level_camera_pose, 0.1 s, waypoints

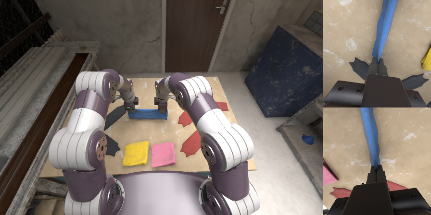R 6 676 506, 0 100 9, 0 -9 100, 5. L -176 676 507, -1 100 10, 2 10 -100, 5. Base. Head 0 52. Camera 1599, 0 79 62, 100 0 0
R502669377500600509500491600005 L456669377499600510502510400005 B500500500 E500500

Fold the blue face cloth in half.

R502672373500600508499492600004 L456672374499600510502510400005 B500499500 E499501
